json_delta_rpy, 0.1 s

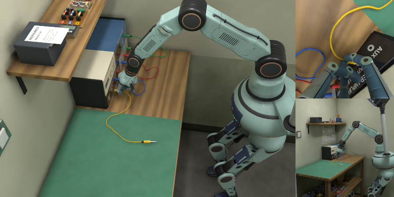R 592 -185 34, 34 -9 -94, 90 -25 35, 14, tips 0 28 103, 9 1 143, -9 1 143. Base. Camera 537 906 1211, -4 -66 -75, -100 9 -2

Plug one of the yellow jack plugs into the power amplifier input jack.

{"arm": {"grip": 0.12, "index": {"index_x": 0.5, "index_y": 1.6, "index_z": 0.3}, "middle": {"middle_x": -0.6, "middle_y": 1.5, "middle_z": 0.8}}}
